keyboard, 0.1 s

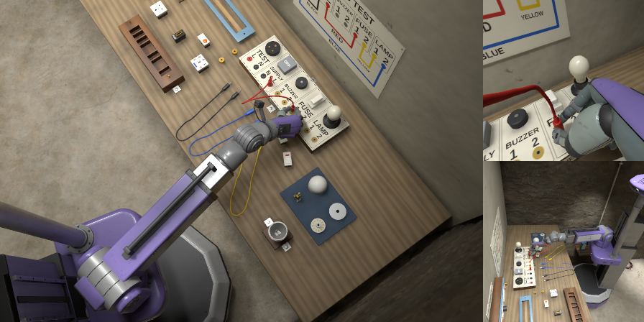R 83 1313 566, 10 67 74, 99 3 -17, 0, tips 14 39 122, 16 62 122, 7 33 73, -8 29 65, -17 31 58. Base. Camera 1391, -5 96 29, 100 6 0

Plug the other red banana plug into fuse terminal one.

> f2 w1
